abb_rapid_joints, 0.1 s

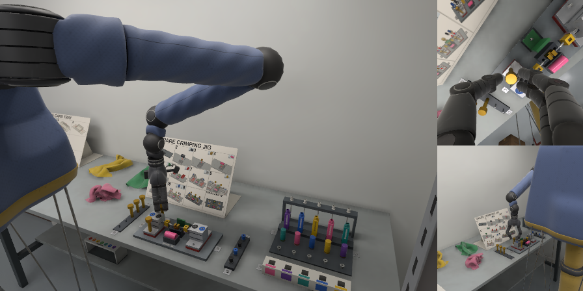R joints 82 36 -120 125 -64 -24 -42, 493 -154 900, 0 0 -100, -79 -61 0, 28, tips 0 -26 177, 15 25 178, -15 24 178. Torso joints 915. Base. Camera -276 -783 1543, 83 40 -38, 42 -91 -3
MoveAbsJ [82.3,35.8,-120.1,125.0,-64.2,-24.4,-42.3], vmax, fine, tool0;
g_MoveTo 28.3;
Set_thumb [0.0,-26.1,176.8];
Set_index [15.2,24.8,178.1];
Set_middle [-15.2,24.5,178.3];
Set_torso [915.1];
Set_base [0.0,0.0,0.0];

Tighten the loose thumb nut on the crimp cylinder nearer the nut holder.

MoveAbsJ [83.6,35.0,-121.9,125.1,-62.8,-24.2,-66.8], vmax, fine, tool0;
g_MoveTo 28.0;
Set_thumb [0.0,-26.4,176.7];
Set_index [15.2,24.5,178.1];
Set_middle [-15.2,24.3,178.3];
